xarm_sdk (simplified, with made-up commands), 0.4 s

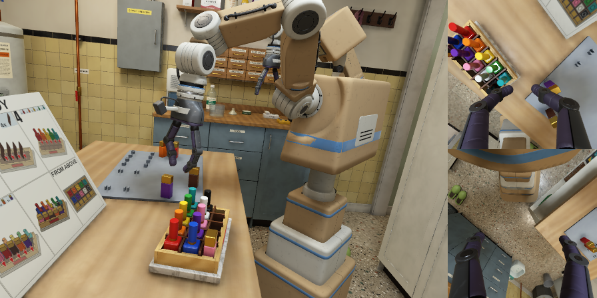R 279 50 1140, 0 0 -100, 0 100 0, 126, tips 0 -74 146, 0 74 147. L 75 660 997, 0 11 -99, 100 2 0, 31, tips 0 24 146, 0 -24 147. Base. Camera -418 1071 1223, 64 -72 -27, -73 -68 10
right.set_servo_cartesian([278.8, 50.2, 1139.9, -179.8, -0.1, -180.0])
right.set_gripper_position(850)
right.move_thumb(0.0, -74.4, 146.1)
right.move_index(0.0, 73.6, 146.7)
left.set_servo_cartesian([75.0, 660.1, 997.4, -179.9, -6.1, 91.4])
left.set_gripper_position(207)
left.move_thumb(0.0, 23.7, 145.6)
left.move_index(0.0, -23.7, 146.5)
base.move(0.0, 0.0, 0.0)

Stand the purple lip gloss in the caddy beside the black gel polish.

right.set_servo_cartesian([279.4, 50.5, 1139.5, -179.9, -0.1, -180.0])
left.set_servo_cartesian([152.7, 628.5, 979.2, -180.0, -14.1, 114.1])
left.move_thumb(0.0, 23.5, 145.6)
left.move_index(0.0, -23.3, 146.4)
base.move(-0.1, 0.0, 0.0)
